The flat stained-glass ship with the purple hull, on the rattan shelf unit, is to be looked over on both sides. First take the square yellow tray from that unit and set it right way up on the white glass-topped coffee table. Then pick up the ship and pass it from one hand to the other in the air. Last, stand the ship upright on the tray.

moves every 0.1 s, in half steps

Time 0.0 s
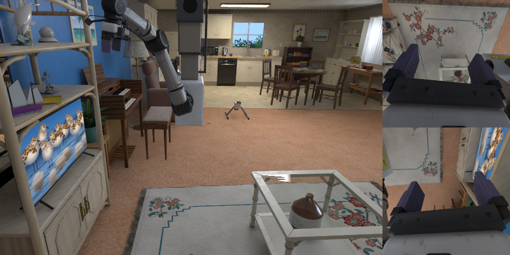C520 R387523671495595470403488477094e435521738 L413518538485599502513500599094e453509602

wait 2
L502500496500498500500
L504500489499496498500
L507502480498492497500
L509502473495488496500
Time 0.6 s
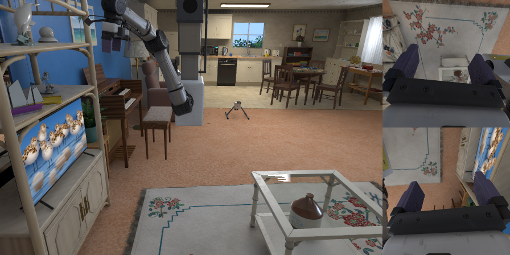C520 R387523671495595470403488477094e435521738 L413519536486599501510500599094e452510601

L514502466495486496500e483508485
L518502461494482495500e478510481
L522504453492480493500e477512477
L527502449491476492500e478512474
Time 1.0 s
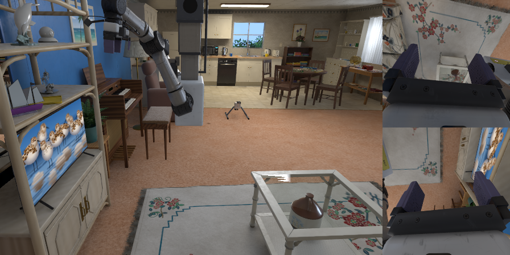C520 R387523671495595470403488477094e435521738 L417519528489599495498505600094e449511597

L530502444490474490500e475514471
L533500442487472487500e473516468
L538498441486470485500e472520466
L542496443482466483500e470524465
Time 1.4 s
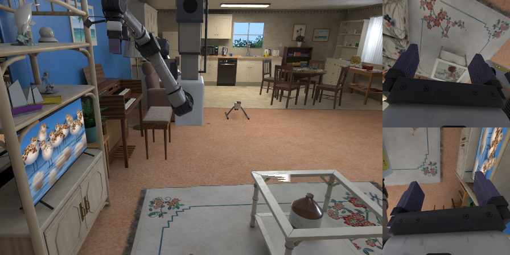C520 R387523671495595470403488477094e435521738 L424519516500599486479514597094e443515590

L546494442481464482500e468528462
L547490443479464479500e467530460
L548484448478462474500e467530457
L548480453475462471500e467534457
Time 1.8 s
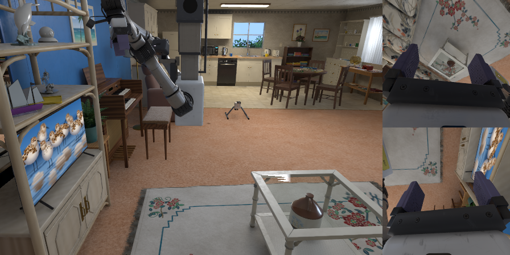C520 R387523671495595470403488477094e435521738 L434517505520595474458532585094e437521582

L545476460473460468500e467538457
L542470466470460465500e468542454
L535466473468462462500e468546454
L527462479467462457500e470548455
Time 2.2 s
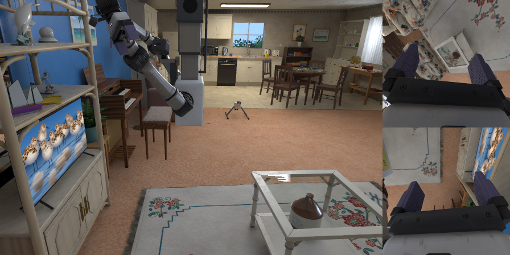C520 R387523671495595470403488477094e435521738 L442511497550580466448559562094e431529572

L519458488466460453500e470550455
L520452503465456451500e472552456
L527444525460446448500e472554463
L539434558455434444500e472554471
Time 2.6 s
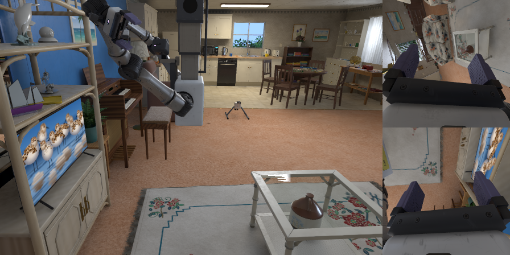C520 R387523671495595470403488477094e435521738 L447501498583548471459587528094e425539564

L540422595449424443500e472554476
L527416633443418443500e472554476
L497418661439418441500e473554478
L459432680437420440500e475556481
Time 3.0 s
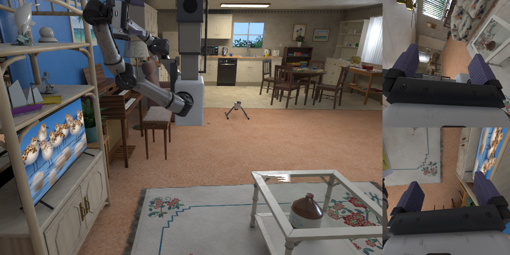C520 R387523671495595470403488477094e435521738 L452484523599506513497597476094e420550559

L425452691437422440500e477556480
L392480698435424441500e480562480
L367512698435428441500
L345544689436430443500
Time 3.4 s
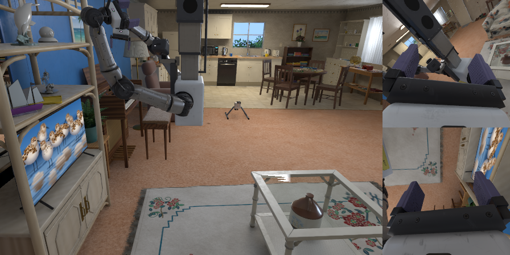C520 R387523671495595470403488477094e435521738 L431479562576486564554568450094e415562556

L334576678436434446500
L330610660435438449500
L333636641439442453500e496558478
L345646614446450463500e500550480
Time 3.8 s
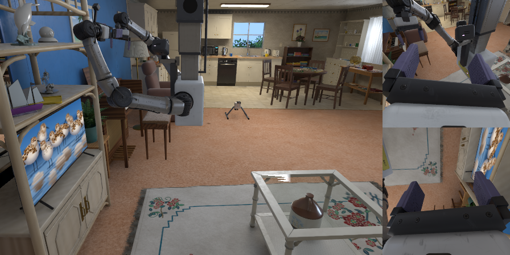C520 R387523671495595470403488477094e435521738 L397500596538501592591519463094e412574553

L361642589455460474500e504532482
L380628564463468485500e501518489
L395612540472474493500e501512494
L405602527476480498500e502508499
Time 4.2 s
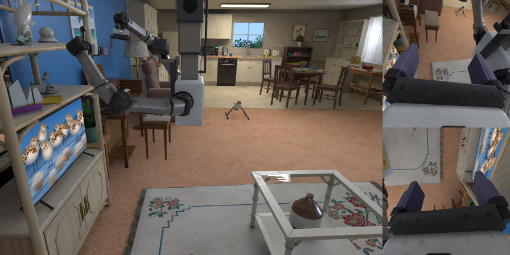C520 R387523671495595470403488477094e435521738 L371527610517522596599498483094e412580550

L415594517478484501500e502500499
L423590508478486504500e503496498
L432592500478488504500e503502498
L440590493480488503500e502502496
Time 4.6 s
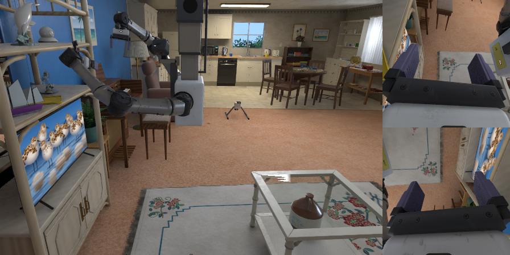C520 R387523671495595470403488477094e435521738 L354547612507537593600498493094e412580550

L446584489481490502500e500498497
L453578485482492503500e500498497
L461572482482492503500e500502497
L468566482484494502500e505502496
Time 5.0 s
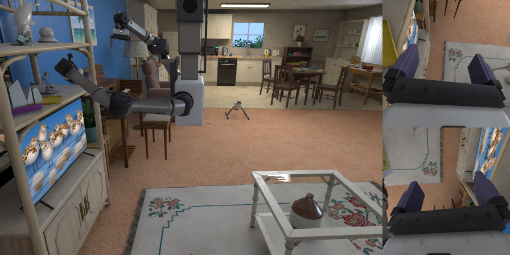C520 R387523671495595470403488477094e435521738 L344563609501548588600499500094e413581549

L473558481486494501500e499500498
L477548483488496501500e502500499
L482540486490496500500e503500498
L487532487491498502500
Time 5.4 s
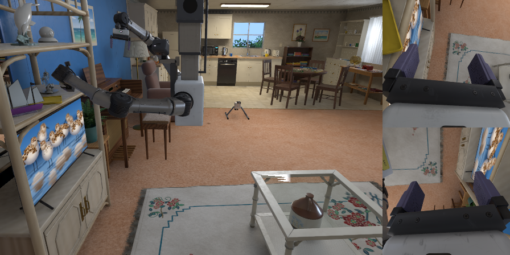C520 R387523671495595470403488477094e435521738 L339574606498556583600500503094e413581549

L491524489493498500500
L495514494
L496506498
hold
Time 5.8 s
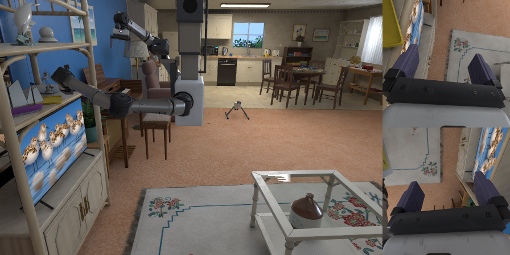C520 R387523671495595470403488477094e435521738 L338577604497558581600500504094e413581549

L500500500
hold
hold
B500499494
B500497480
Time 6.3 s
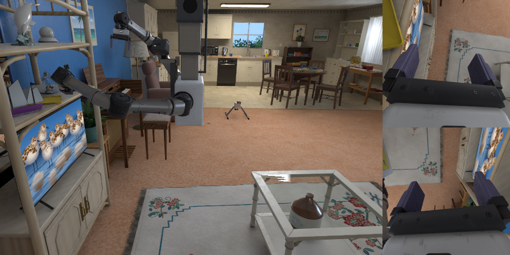C520 R387523672494595470403488478094e435521738 L337577606498558581600500503094e412581549

B500495461
B500493446
B500492436
B501491433
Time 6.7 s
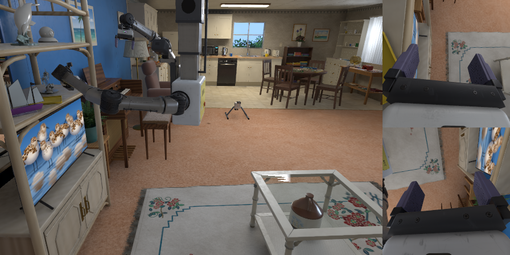C520 R390523693490595471401488494094e446521748 L330577635511558580599500487094e398581565

B502492435
B502493444
B501495458
B500497477
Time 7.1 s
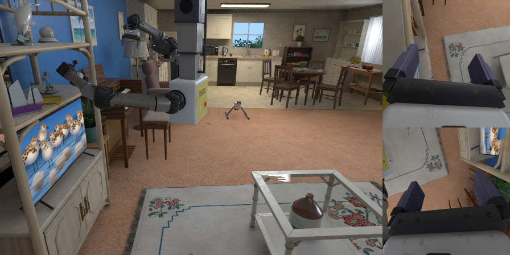C520 R395523711486595473401487508094e460521759 L327577663523558578596500472094e382581586

hold
hold
hold
hold
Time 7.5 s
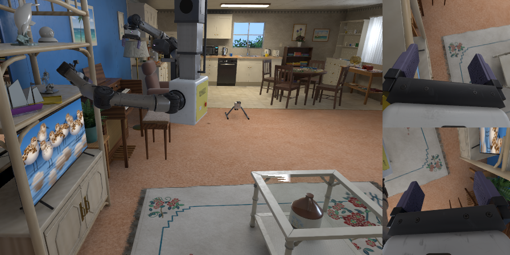C520 R395523711486595473401488509094e462521759 L327577663523558578596500472094e381581587

hold
L495500496497496500497
L491502492493492500489
L483504485488484501500
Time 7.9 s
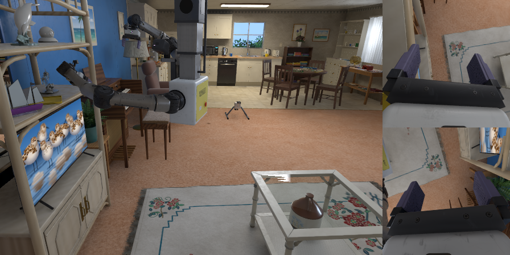C520 R395523711486595473401488509094e462521759 L326578662520561577597499476085e382581587

L476506478484476499483
L469506473482472499500
L467506473477470500488
L467506473477468500500
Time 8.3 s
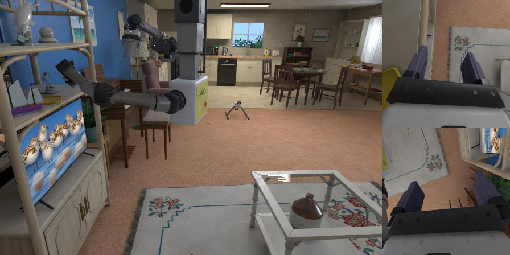C520 R395523711486595473401488509094e462521759 L320579657505571570600497496062e383577586

L468506472477468500489
L468508469477468500500
L467506470477470500492
L466508468480470500500
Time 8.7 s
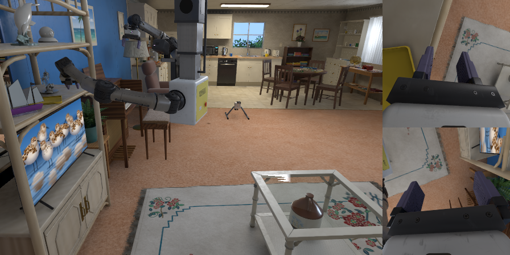C520 R395523711486595473401488509094e462521759 L313580650491581557598498519045e384573586

L463510465480470500497
L456516458484472499500
L450516455489474499500
L449520453492476499500
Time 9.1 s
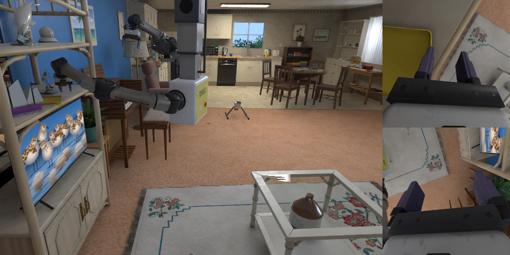C520 R395523711486595473401488509094e462521759 L304583642481587546592500538042e383571589

L453518455493478498500
L463516465496484498500
L476510478497490500500
L488504491
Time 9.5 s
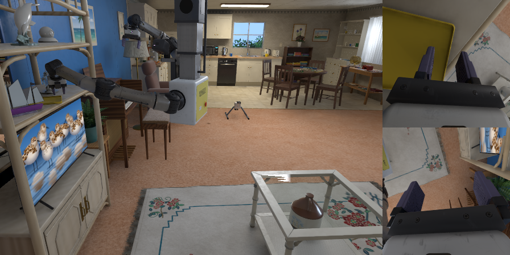C520 R395523711486595473401488509094e462521759 L297586635478588542588500548042e382571594

L496502498
hold
hold
L502500499500500500497
L503502498
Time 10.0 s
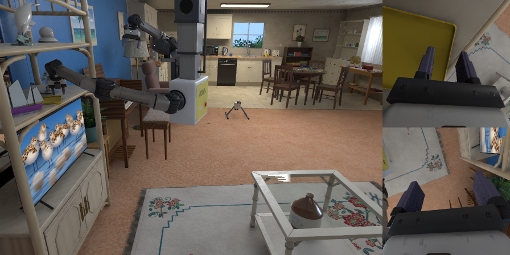C520 R395523711486595473401488509094e462521759 L297586635478588541588500548042e382571594

L508504497500502500500
L509506496
L509506496500504500500
L509506496500504500496
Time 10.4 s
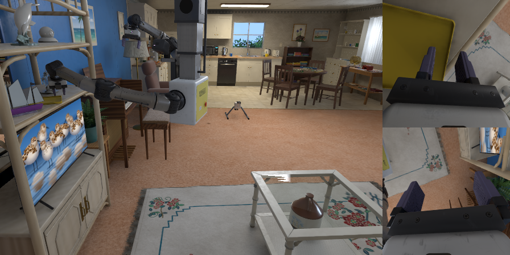C520 R395523711486595473401488509094e462521759 L298587634478588542589500546039e382572591

L508506497
L508508497500502500500
L508508497
L508510497500502500500
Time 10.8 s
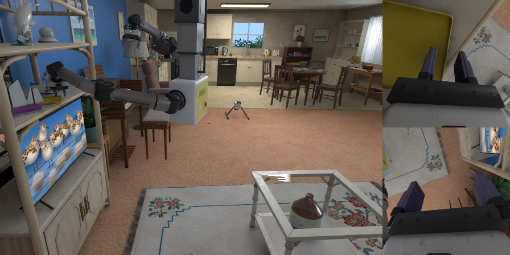C520 R395523711486595473401488509094e462521759 L300589634479588542589500545035e383573588

L503510498
L502512499
L500510500
L500510500
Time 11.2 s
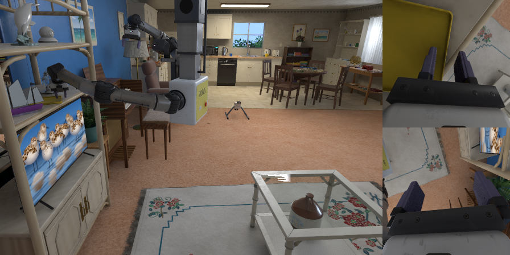C520 R395523711486595473401488509094e462521759 L301591633479588542590500544035e383575586

L500510500
L500512500
L500512500
L500510500
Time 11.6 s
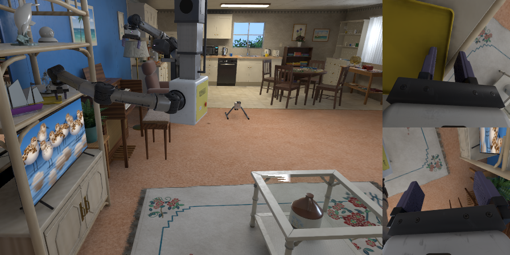C520 R395523711486595473401488509094e462521759 L301593633479588542590500544035e383576585

L500506500
L500506500
L500506500500500497465
L500500500500500500500
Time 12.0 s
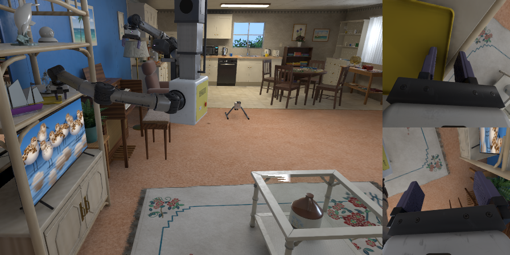C520 R395523711486595473401488509094e462521759 L301594633479588542590500544035e383576585

hold
hold
hold
hold
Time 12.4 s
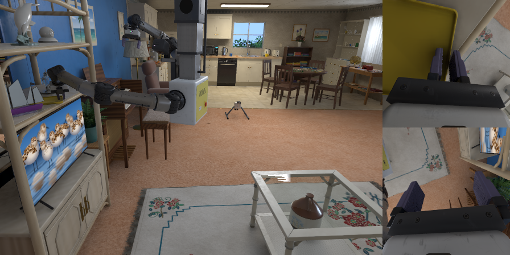C520 R395523711486595473401488509094e462521759 L300594633479588542590501544012e383576585

hold
L500494500
L500484500
L500472500
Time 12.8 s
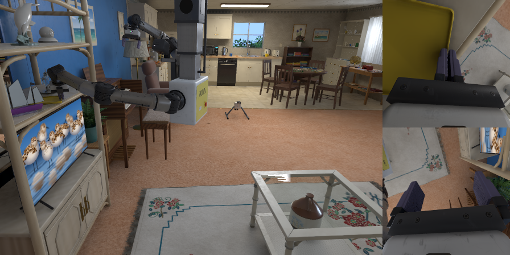C520 R395523711486595473401488509094e462521759 L301592633479588542590500544002e383575586

L500466500
L500466500
L500470500
L500482500
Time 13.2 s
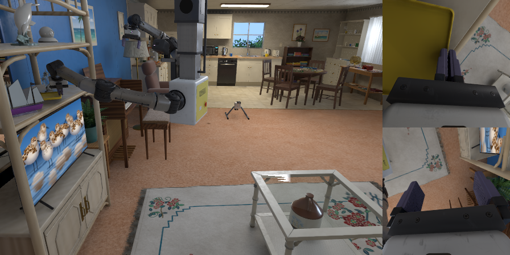C520 R395523711486595473401488509094e462521759 L301586633479588542590500544002e383572588

L500492500
hold
hold
L510498503
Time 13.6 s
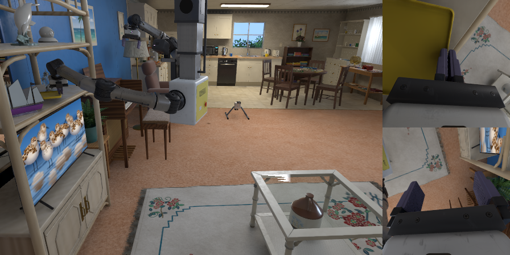C520 R395523711486595473401488509094e462521759 L301585633479588542590500544002e383572589

L524496505
L549496508
L569494510
L585494513
